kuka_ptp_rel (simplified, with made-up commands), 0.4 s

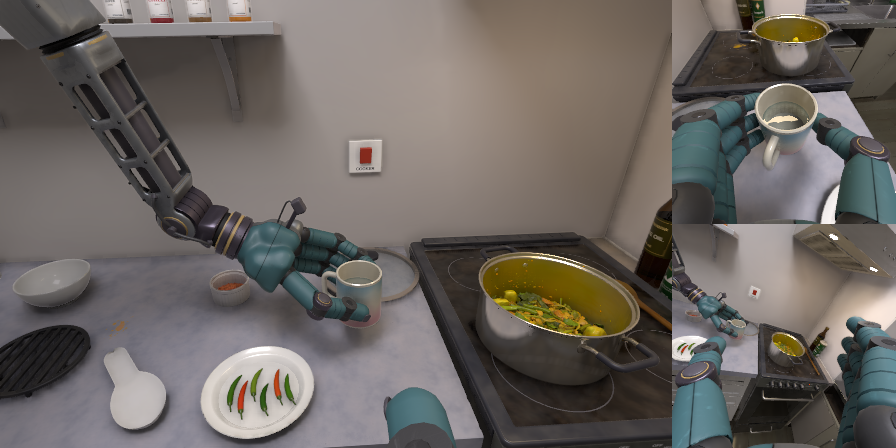R joints 27 22 3 138 101 65 -108, 630 -92 400, 64 77 -7, 72 -55 42, 202, tips 0 -119 232, 37 116 235, 0 116 235, -37 116 235. L joints 36 48 -7 102 96 49 -73, 777 403 83, 75 -47 -47, -53 -85 0, 79, tips 0 57 231, 37 -44 234, 0 -50 234, -37 -48 235. Torso joints 218. Camera 453 -116 527, 43 79 -44, 87 -48 -2

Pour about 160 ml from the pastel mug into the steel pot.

L: PTP_REL {A1 -3.03, A2 -3.46, A3 0.98, A4 0.62, A5 1.03, A6 -3.28, A7 3.62}
L: GRIP(64.0)
